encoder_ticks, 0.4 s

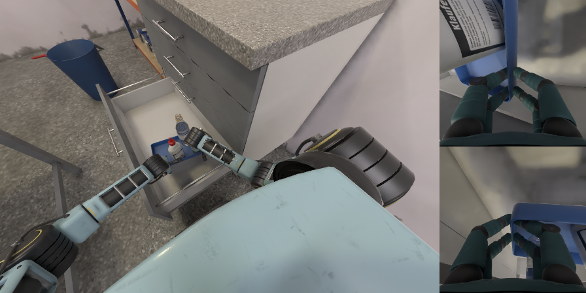R joints 10 7 -23 87 -9 -80 -55, 503 -194 317, 34 -21 -92, 23 96 -14, 0, tips 19 -5 130, 19 7 127, -19 6 130, -19 -7 129. L joints 52 15 -92 78 -153 63 -113, 507 16 317, 45 -3 -89, -87 21 -45, 0, tips 19 7 131, 19 -7 131, -19 -7 131, -19 6 130. Torso joints 306. Camera 109 -40 991, 42 -30 -86, -57 -82 0
2162,2127,1788,3038,1944,1140,1424,0,19,-5,130,19,7,127,-19,6,130,-19,-7,129,2635,2218,1002,2930,309,2760,765,0,19,7,131,19,-7,131,-19,-7,131,-19,6,130,306

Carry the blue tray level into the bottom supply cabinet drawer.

2179,2121,1783,2878,1933,1287,1456,0,18,16,117,19,-21,107,-19,-30,100,-19,29,99,2599,2118,943,2721,282,2627,796,0,19,-16,118,19,32,94,-19,33,93,-19,-26,109,307
